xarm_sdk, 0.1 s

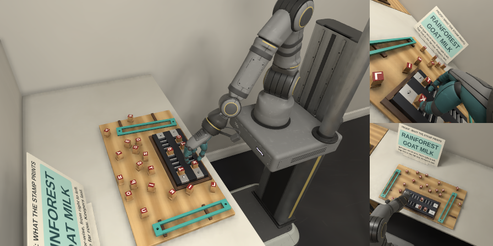R 416 75 67, 3 0 -100, 100 -2 3, 15, tips 13 20 104, 13 59 105, 6 36 62. Base. Camera 732 646 754, -34 -70 -63, -92 40 5
arm.set_servo_cartesian([416.3, 74.9, 67.4, 178.4, 0.2, 88.8])
arm.set_gripper_position(162)
arm.move_thumb(12.7, 19.7, 104.1)
arm.move_index(13.1, 59.1, 105.1)
arm.move_middle(5.7, 36.2, 61.6)
base.move(0.0, 0.0, 0.0)

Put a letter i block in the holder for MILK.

arm.set_servo_cartesian([446.8, 80.0, 81.3, 178.4, 0.3, 82.3])
arm.set_gripper_position(168)
arm.move_thumb(12.7, 19.2, 104.1)
arm.move_index(13.1, 58.4, 105.1)
arm.move_middle(5.7, 36.2, 62.6)
base.move(0.0, 0.1, 0.0)
